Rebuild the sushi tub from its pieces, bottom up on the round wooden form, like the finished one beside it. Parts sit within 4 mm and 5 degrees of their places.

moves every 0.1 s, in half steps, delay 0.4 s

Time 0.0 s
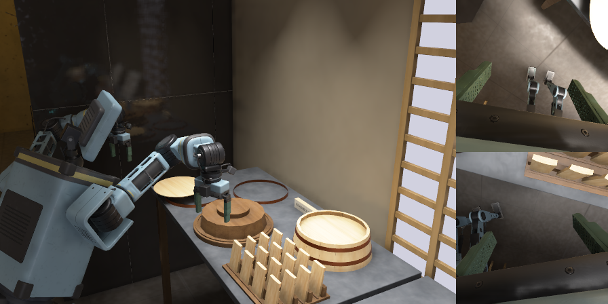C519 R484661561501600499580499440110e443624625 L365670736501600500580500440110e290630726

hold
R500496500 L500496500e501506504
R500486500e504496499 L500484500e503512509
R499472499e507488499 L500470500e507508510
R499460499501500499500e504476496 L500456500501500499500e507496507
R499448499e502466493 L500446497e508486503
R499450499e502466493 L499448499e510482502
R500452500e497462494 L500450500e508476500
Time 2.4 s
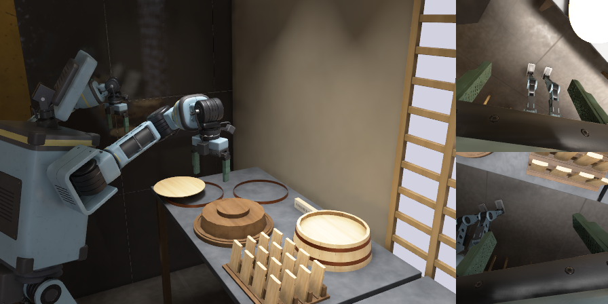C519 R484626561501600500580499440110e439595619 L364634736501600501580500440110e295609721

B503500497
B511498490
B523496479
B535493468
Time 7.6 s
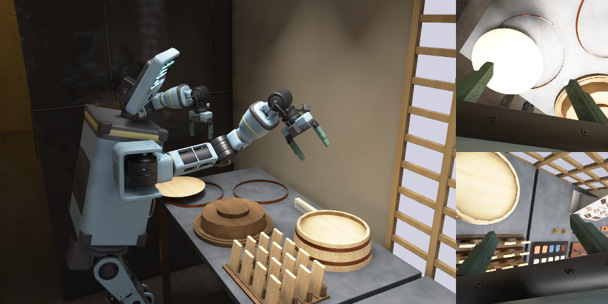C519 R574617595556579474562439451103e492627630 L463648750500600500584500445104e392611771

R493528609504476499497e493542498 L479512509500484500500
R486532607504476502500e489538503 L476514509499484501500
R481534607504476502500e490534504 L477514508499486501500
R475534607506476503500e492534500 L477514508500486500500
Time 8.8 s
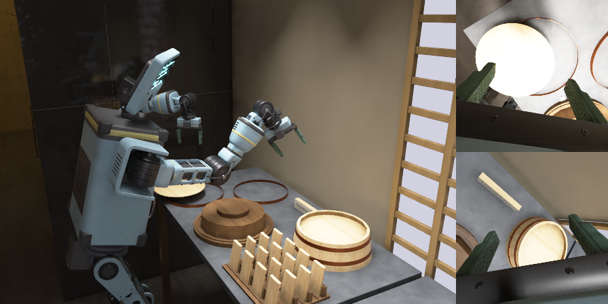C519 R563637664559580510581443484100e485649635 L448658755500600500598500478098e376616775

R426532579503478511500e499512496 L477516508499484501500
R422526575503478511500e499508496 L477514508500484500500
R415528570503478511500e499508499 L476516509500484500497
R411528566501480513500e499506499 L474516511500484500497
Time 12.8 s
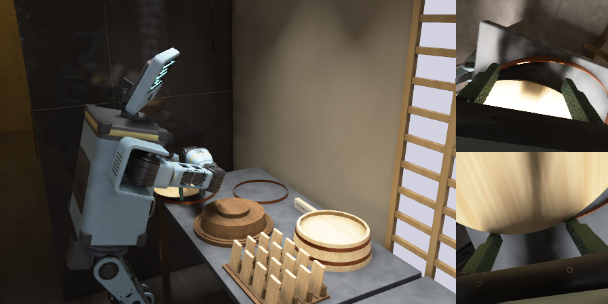C519 R452712708499600500585501552091e480657635 L418711765500600500585500553089e346630772

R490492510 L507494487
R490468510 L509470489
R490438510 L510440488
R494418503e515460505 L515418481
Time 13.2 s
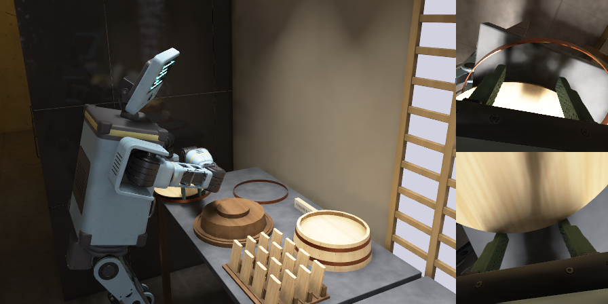C519 R453712707500600499586500552072e480657635 L417711765500600501584500554072e346630772

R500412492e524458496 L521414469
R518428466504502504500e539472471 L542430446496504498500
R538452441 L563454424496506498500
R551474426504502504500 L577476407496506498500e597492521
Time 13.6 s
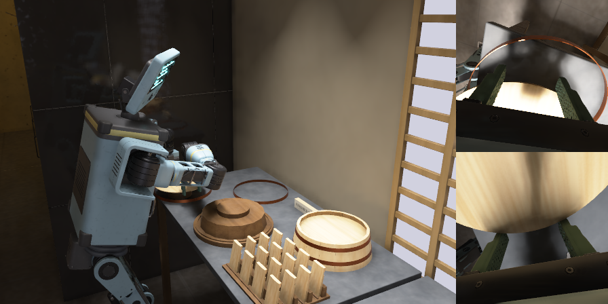C519 R453704707500600499586500552071e481654636 L417703765500600501584500554072e344629772

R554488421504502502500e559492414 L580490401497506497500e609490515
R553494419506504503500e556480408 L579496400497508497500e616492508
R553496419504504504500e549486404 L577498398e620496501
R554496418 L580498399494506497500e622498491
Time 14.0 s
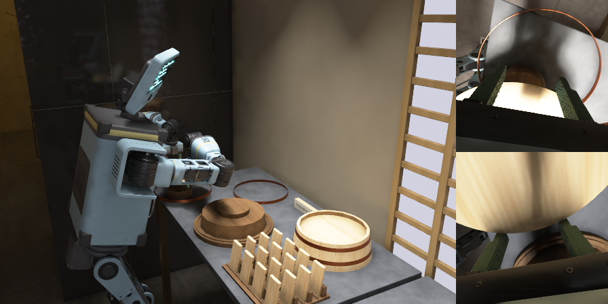C519 R461692696500600499587501550071e489648629 L426691755499600501585500552071e351627773

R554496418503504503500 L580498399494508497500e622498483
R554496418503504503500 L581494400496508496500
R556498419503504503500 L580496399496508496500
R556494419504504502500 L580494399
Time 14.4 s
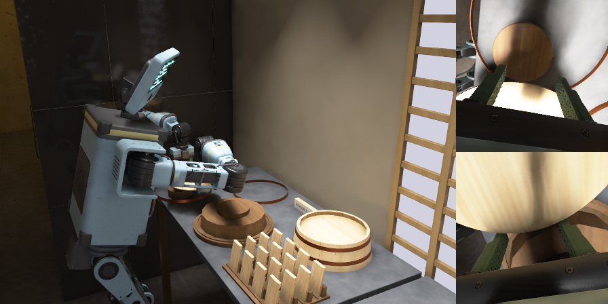C519 R474692677500600499588500547071e502646609 L442691737499600501587501550071e374626776

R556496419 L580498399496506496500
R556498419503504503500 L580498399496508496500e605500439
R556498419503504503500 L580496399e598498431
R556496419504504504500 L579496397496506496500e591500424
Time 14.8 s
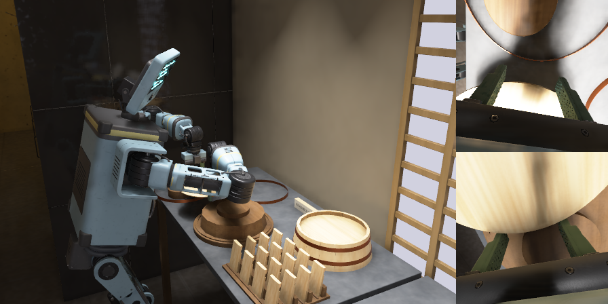C519 R488691657500600499590500544071e507646587 L458690718499600501589501546071e400626770

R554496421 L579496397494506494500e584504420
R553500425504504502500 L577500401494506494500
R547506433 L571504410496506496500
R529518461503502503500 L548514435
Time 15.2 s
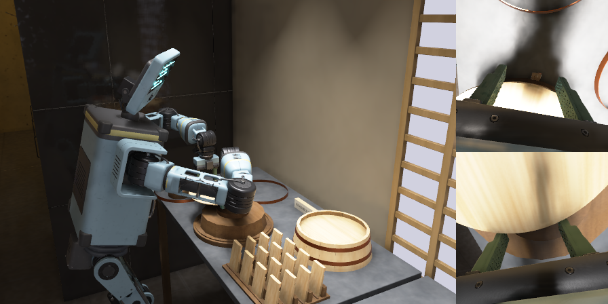C519 R501691638500600499591501541071e506644564 L474690700498600501590501543071e422626758

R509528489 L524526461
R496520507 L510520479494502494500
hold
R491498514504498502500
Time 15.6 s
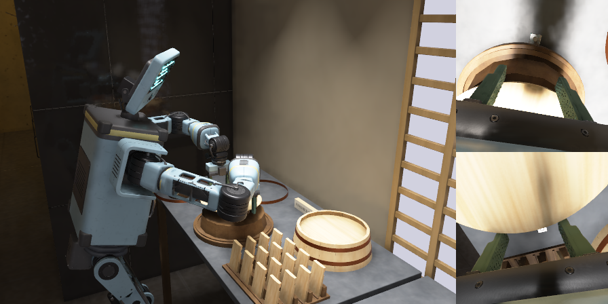C519 R514692620499600500593501538071e501641546 L488692683499600501592501540071e437628742

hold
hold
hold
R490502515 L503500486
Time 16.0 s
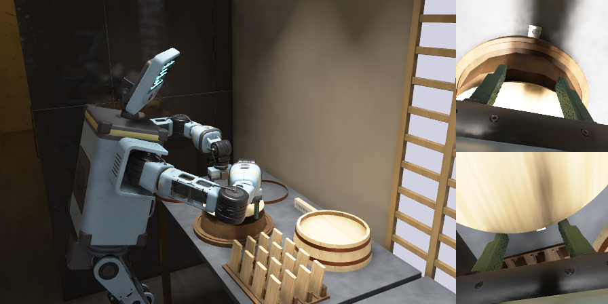C519 R515696619499600499593501537071e500643543 L489695682499600500592501540071e439630738

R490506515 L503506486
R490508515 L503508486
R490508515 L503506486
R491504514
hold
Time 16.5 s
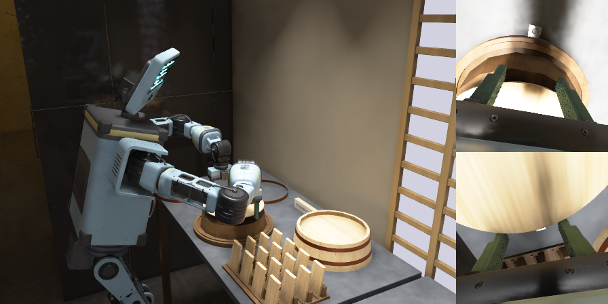C519 R515697619500600499593501537071e500643543 L489696682499600501592500540071e439630738

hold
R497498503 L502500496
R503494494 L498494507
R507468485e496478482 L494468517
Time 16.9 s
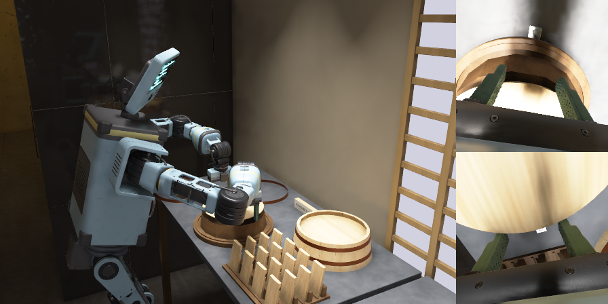C519 R514698619500600499593501537071e499643544 L489697682500600500592500540071e439631738

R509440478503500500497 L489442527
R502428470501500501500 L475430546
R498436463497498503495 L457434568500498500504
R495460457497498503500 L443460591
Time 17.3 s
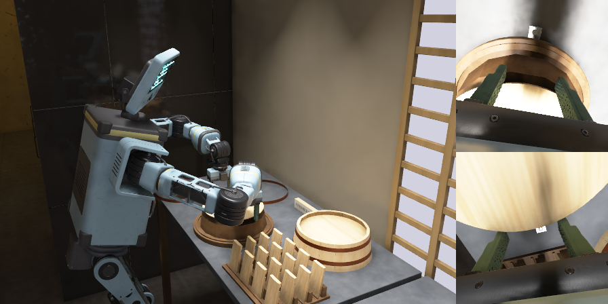C519 R515697618499600501592501538070e499643543 L489696683501600499592500539070e439631740

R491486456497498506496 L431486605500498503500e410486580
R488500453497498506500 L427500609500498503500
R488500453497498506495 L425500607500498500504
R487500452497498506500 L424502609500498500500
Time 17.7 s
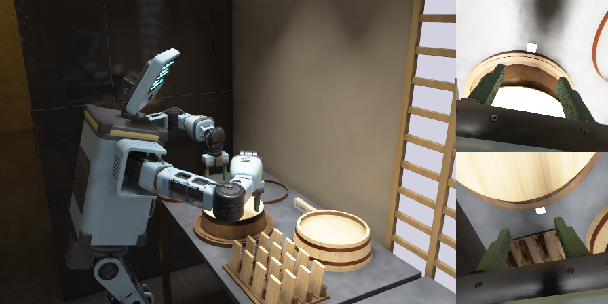C519 R515684611498600501592502539062e497637537 L482682694502600499592499540074e431624749

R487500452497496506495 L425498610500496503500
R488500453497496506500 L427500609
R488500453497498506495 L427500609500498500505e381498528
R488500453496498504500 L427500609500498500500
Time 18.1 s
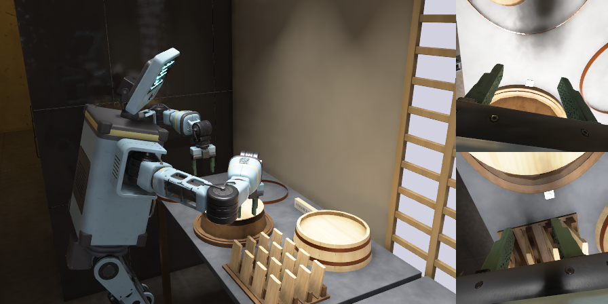C519 R513683601494600499591506540053e493635530 L466682717501600499591499541078e410623766

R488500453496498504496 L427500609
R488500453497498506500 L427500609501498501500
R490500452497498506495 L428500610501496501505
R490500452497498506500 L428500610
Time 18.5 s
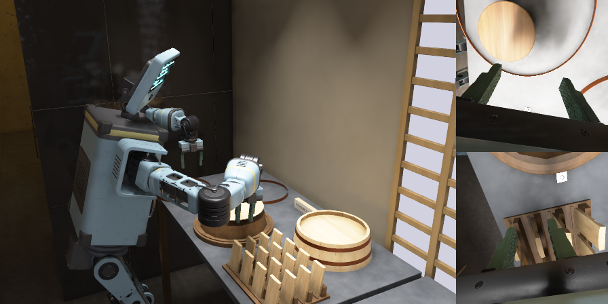C519 R510683591490599497590511542043e487633522 L449682741501600498590500543083e383624775

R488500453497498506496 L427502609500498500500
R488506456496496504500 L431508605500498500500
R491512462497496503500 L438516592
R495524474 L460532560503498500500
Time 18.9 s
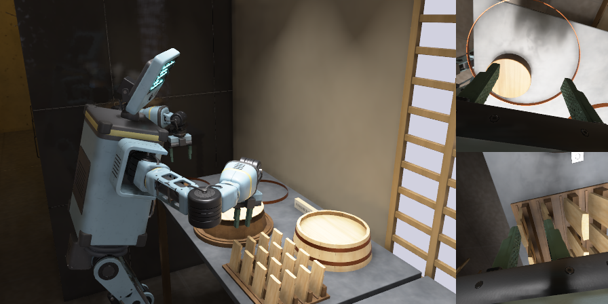C519 R508683580486599494589515543034e480631516 L433682764500600498589500545088e359625775

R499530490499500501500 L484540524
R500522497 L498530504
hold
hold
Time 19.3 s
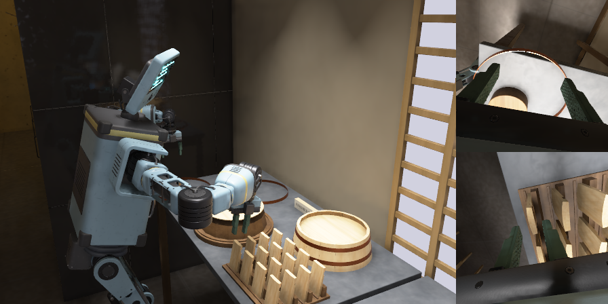C519 R506685572484598492588518545030e474629511 L419684785501600498589500546088e344627772

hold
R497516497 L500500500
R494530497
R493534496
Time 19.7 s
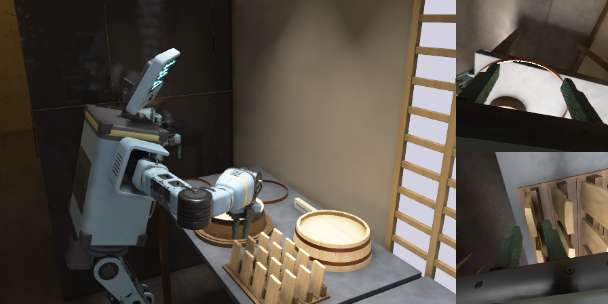C519 R506688571483598492587519545030e473629511 L418690786501600499589500546088e343627771

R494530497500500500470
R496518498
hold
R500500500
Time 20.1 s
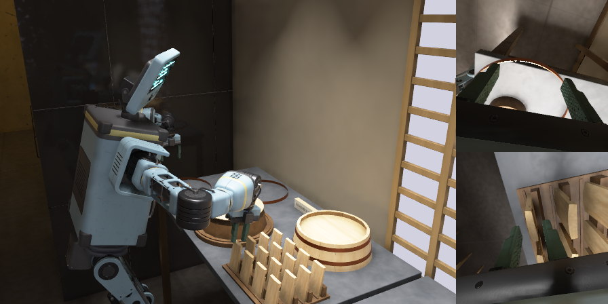C519 R505692570483598491587519545030e473629510 L418690786501600499589500546088e343627771

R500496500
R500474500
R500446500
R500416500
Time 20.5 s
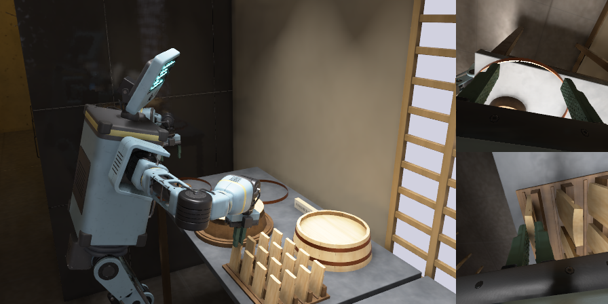C519 R504696570483598491587519545009e473630510 L418690786501600499589500546088e343627771

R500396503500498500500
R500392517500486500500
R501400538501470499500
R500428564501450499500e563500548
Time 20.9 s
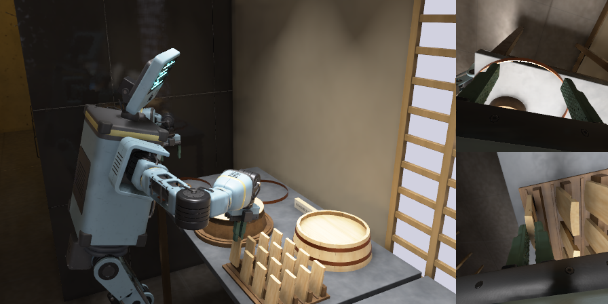C519 R504688570483598491588519545009e472629510 L418689786501600499589500546088e343627771

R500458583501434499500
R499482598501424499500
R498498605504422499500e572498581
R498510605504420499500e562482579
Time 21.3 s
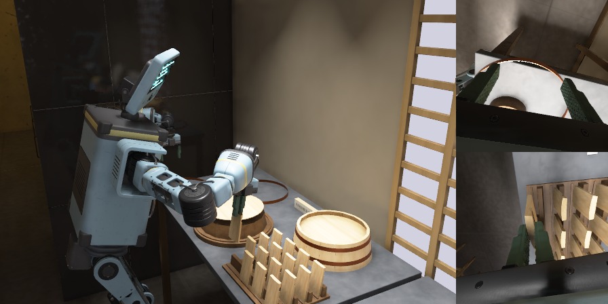C519 R504666575486599490580517558009e476627512 L418689786501600499589500546088e343627771

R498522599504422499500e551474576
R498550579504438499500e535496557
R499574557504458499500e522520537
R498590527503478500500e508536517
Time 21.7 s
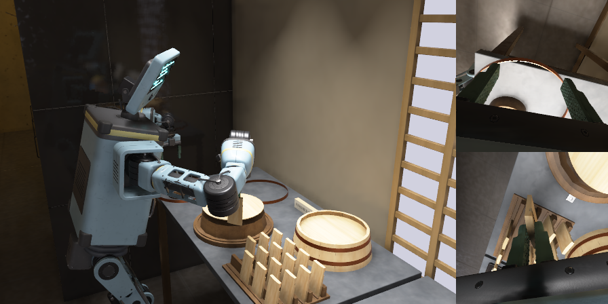C519 R504662596494599486537515592009e492628528 L418689786501600499589500546088e343627771

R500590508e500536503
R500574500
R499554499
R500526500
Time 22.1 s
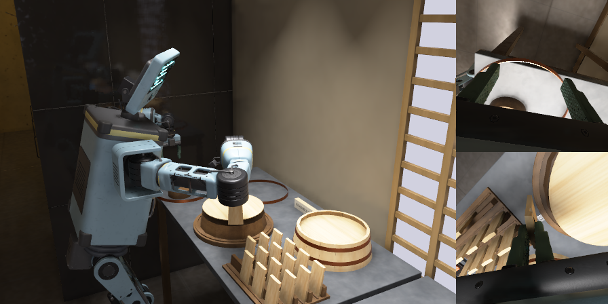C519 R503675612500599487497513599009e500627542 L418690787500600499589500546088e343627771

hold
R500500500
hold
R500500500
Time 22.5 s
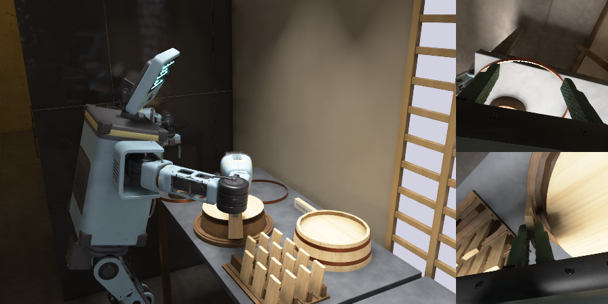C519 R503689612500599487496513599009e500633542 L418689786501600499589500546088e343627771

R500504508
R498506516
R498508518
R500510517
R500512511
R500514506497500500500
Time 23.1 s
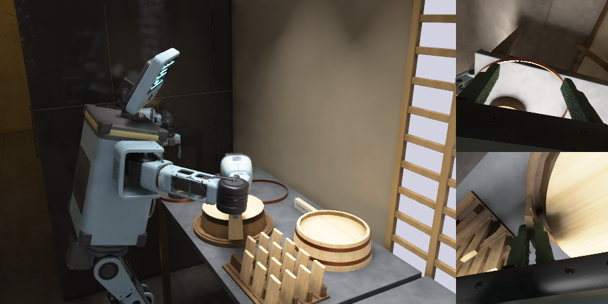C519 R503690613500599487496513599009e500634542 L418689786501600499589500546088e343627771

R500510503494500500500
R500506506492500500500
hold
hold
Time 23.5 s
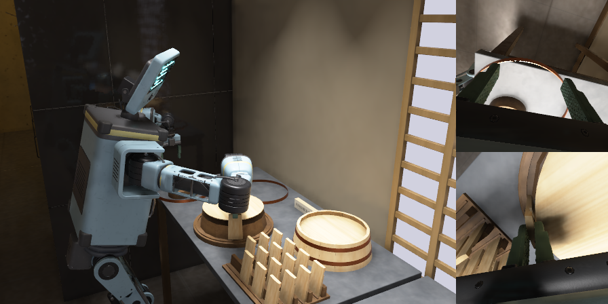C519 R503692616500599487496513599009e502635546 L418690786501600499589500546088e343627771

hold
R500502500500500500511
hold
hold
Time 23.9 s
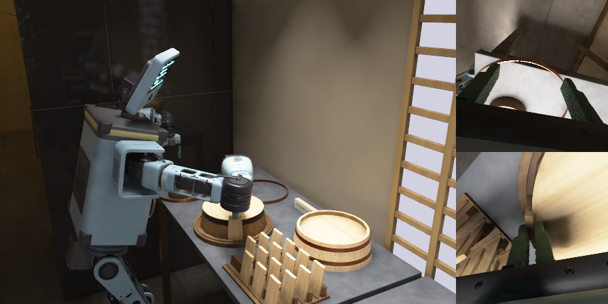C519 R503693617501598482496518598009e503636550 L418690786501600499589500546088e343627771

hold
R500496500
R500476503
R501456504500504500500
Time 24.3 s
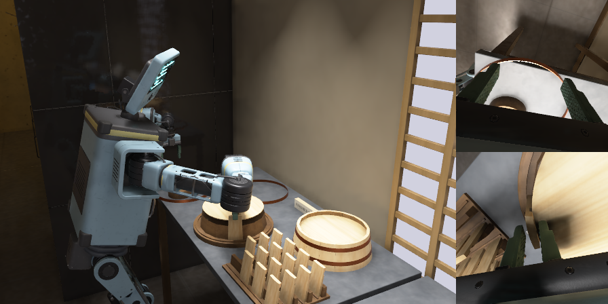C519 R503693617501598482496518598020e503636550 L418690786501600499589500546088e343627771

R509452483500522500500
R519462454500542500504
R529484423500560500500
R532504406499572501503
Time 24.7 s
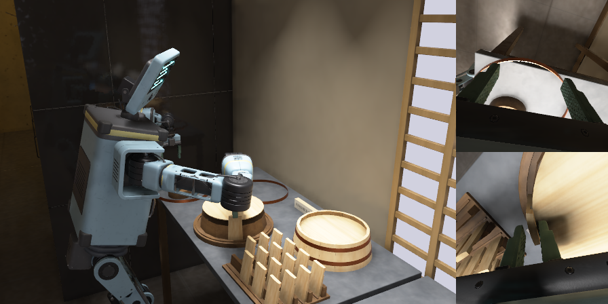C519 R503690617500598482497518598020e504635550 L418689786501600499589500546088e343627771

R533514402499578501500e450492415
R535514403500576500500e445490422
R533514407500574500500e445492431
R530514413500568500503
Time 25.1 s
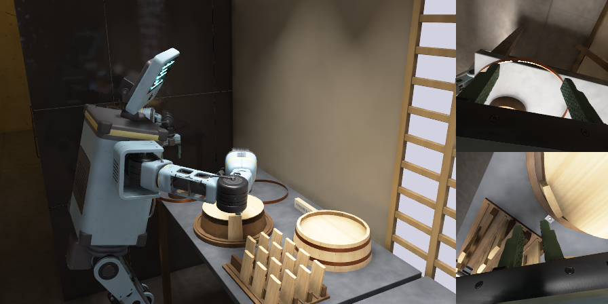C519 R508684606494598483530518594027e500632541 L418690786501600499589500546088e343627771

R524512433499552501500
R517506457500534500500
R508502479500518500500
hold
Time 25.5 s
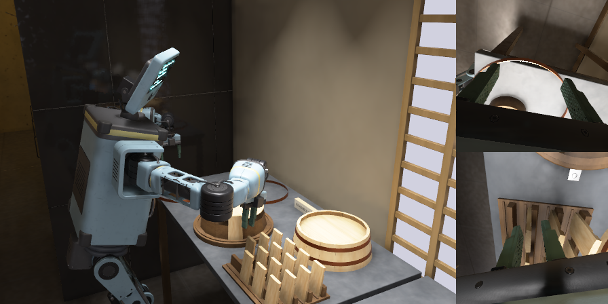C519 R515687585486598489576518563030e489630524 L418689786501600499589500546088e343627771

hold
hold
R499516499
R496530498499498499500
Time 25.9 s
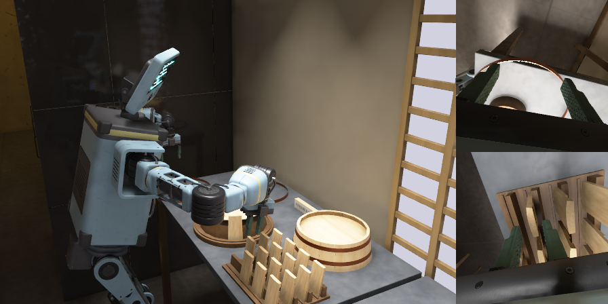C519 R518688577483598493588519544030e483630518 L418690786501600499589500546088e343627771

R494536497
R496532498500500500470
R497518500
R497506500
R500500500
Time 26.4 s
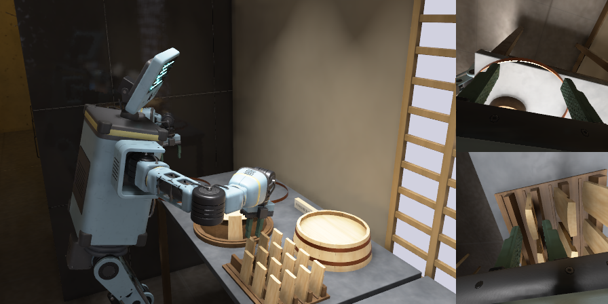C519 R517691577483598492588518544030e483630518 L418690786501600499589500546088e343627771

R500496500
R500474500
R500446500
R500416500
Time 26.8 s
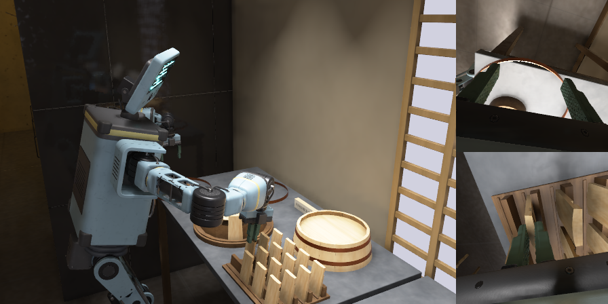C519 R517696576483598492588519544010e482631518 L418689786501600499589500546088e343627771

R497396503500498500500
R490392515500490500500
R477400531500482500500
R458428557500468497500e529480528
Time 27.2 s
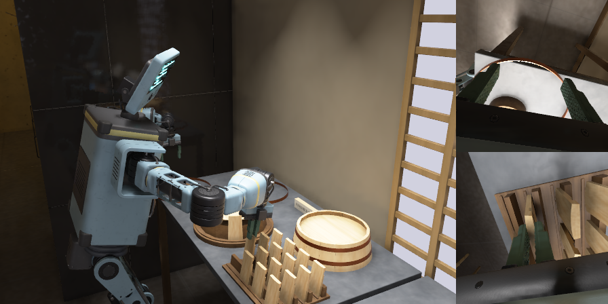C519 R517690576484598492588518544009e482630518 L418689786501600499589500546088e343627771

R442458581500454497500e541482543
R431482593501446499500
R429496596504444499500
R430512595504446499500
